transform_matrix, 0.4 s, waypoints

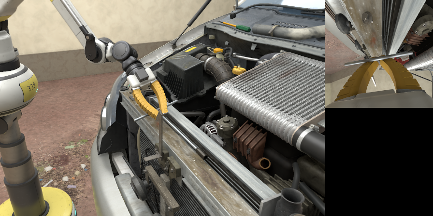R 749 -374 1079, 50 -60 -63, 85 48 22, 2. Camera 755 -1156 1480, -1 90 -43, 100 1 0
matrix: -0.167 0.851 0.497 0.749 0.647 0.475 -0.596 -0.374 -0.744 0.222 -0.630 1.079; gripper: 0.002

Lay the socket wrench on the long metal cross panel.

matrix: -0.190 0.840 0.508 0.744 0.609 0.507 -0.610 -0.386 -0.770 0.193 -0.608 1.069; gripper: 0.000
